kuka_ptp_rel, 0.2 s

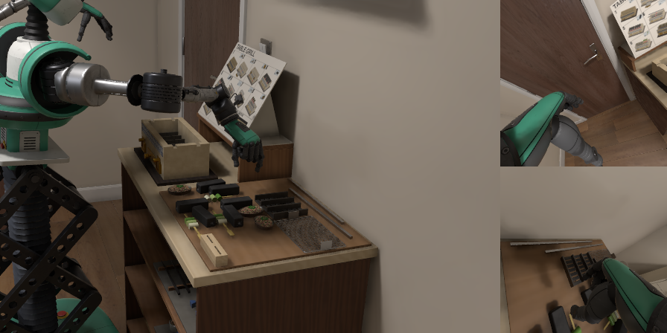R joints 102 60 -108 103 55 -88 109, 526 -353 930, 0 0 -100, 47 -88 -1, 36, tips 15 12 125, 15 82 126, 6 44 74, -10 40 66, -21 39 60. L joints 78 111 -44 108 104 -78 3, 364 497 1188, 0 0 -100, -100 0 0, 96, tips 15 12 123, 21 -106 124, 4 -106 125, -13 -107 122, -28 -104 102. Torso joints 270. Base. Camera -363 -1726 1525, 51 79 -34, 84 -53 5

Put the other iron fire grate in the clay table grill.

R: PTP_REL {A1 -4.15, A2 -3.53, A3 1.27, A4 -11.59, A5 1.88, A6 -1.10, A7 5.04}
R: GRIP(35.3)
L: PTP_REL {A1 -0.09, A2 0.58, A3 -1.37, A4 0.65, A5 0.00, A6 1.25, A7 -0.12}
SET_torso({t1 6.2})
